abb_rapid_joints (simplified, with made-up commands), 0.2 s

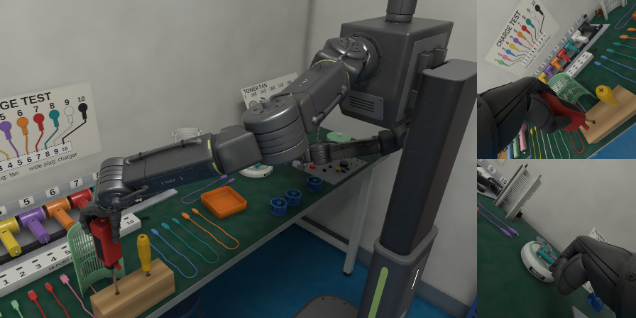R joints -8 13 -42 92 -65 -38 83, 428 -55 874, 50 2 -87, 87 4 50, 0, tips 17 37 67, 15 38 104, 5 37 63, -9 34 56, -19 32 50. L joints 111 110 -129 67 122 -43 -63, 280 708 1047, -1 9 -100, -100 4 2, 35, tips 17 -16 104, 15 -64 105, 4 -62 105, -11 -60 102, -23 -59 92. Torso joints 917. Base. Camera -360 953 1582, 62 -62 -48, -70 -72 2
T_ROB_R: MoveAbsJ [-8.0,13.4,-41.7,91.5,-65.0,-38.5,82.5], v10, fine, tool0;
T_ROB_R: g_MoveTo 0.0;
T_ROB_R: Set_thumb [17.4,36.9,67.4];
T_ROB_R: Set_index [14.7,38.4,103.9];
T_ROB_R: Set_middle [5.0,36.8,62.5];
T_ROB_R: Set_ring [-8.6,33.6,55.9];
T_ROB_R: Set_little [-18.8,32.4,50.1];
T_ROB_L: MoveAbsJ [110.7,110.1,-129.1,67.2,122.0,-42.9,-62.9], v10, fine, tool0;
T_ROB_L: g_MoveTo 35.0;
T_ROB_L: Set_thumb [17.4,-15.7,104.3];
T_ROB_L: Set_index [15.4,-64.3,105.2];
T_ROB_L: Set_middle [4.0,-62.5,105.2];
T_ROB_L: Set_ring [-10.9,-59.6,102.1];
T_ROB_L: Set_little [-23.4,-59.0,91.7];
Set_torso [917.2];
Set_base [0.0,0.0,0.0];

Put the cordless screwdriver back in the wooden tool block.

T_ROB_R: MoveAbsJ [-8.0,13.4,-41.7,91.5,-65.0,-38.4,82.6], v10, fine, tool0;
T_ROB_R: Set_thumb [18.0,37.5,68.0];
T_ROB_R: Set_index [14.1,40.2,104.2];
T_ROB_R: Set_middle [5.4,36.5,62.9];
T_ROB_R: Set_ring [-8.6,34.0,56.2];
T_ROB_R: Set_little [-18.8,32.4,50.0];
T_ROB_L: MoveAbsJ [111.8,109.9,-131.2,66.5,123.0,-42.1,-63.9], v50, fine, tool0;
T_ROB_L: g_MoveTo 20.3;
T_ROB_L: Set_thumb [16.8,-58.7,84.3];
T_ROB_L: Set_index [17.0,-38.2,97.2];
T_ROB_L: Set_middle [4.8,-49.9,100.5];
T_ROB_L: Set_ring [-10.1,-53.8,100.7];
T_ROB_L: Set_little [-23.3,-59.6,91.7];
Set_base [-0.1,0.1,0.0];
